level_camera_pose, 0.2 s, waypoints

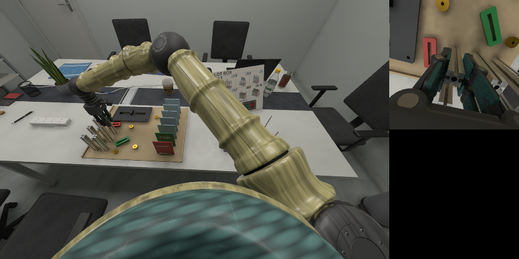R -500 592 536, 1 100 0, -6 0 -100, 21. Base. Head -15 51. Camera 709, 0 78 63, 100 0 0
R375648384501600500494500400021 B500500500 E500500

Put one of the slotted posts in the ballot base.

R375646384501600500494500400000
